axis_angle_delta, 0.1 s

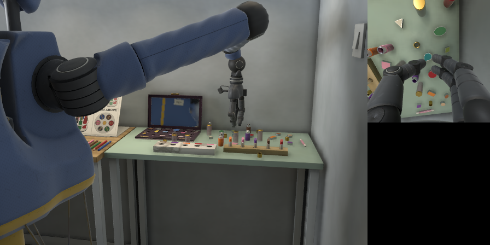R 901 -330 71, 0 1 -100, 100 9 0, 12, tips 0 -18 176, 15 16 178, -15 17 178. Base. Camera -599 -966 459, 83 51 -24, 52 -86 -1

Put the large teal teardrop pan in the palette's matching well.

position: 0.0 0.1 -2.2; rotation: -0.33 0.31 -0.89 1.0; gripper: 1.2; thumb: 0.0 -0.1 0.0; index: 0.0 0.0 0.0; middle: 0.0 -0.1 -0.1
base: 0.0 0.0 0.0
